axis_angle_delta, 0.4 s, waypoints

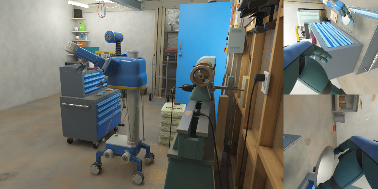R 472 -322 862, 71 0 -71, -1 100 0, 64, tips 15 -6 124, 15 101 125, 6 45 63. L 526 13 1095, 70 3 -71, 1 100 5, 92, tips 15 7 124, 21 -100 125, 5 -101 125. Base. Camera -846 1930 1373, 31 -92 -24, -95 -32 1

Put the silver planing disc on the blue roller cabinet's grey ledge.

right position: 7.1 0.6 -9.4; rotation: -0.22 -0.24 -0.94 0.1; gripper: 4.9; thumb: 0.0 3.1 0.1; index: 0.1 -2.9 0.3; middle: 0.0 0.0 0.0
left position: 0.0 0.0 0.0; thumb: 0.0 0.0 0.0; index: 0.0 0.0 0.0; middle: 0.0 0.0 0.0
base: 0.0 0.0 0.0
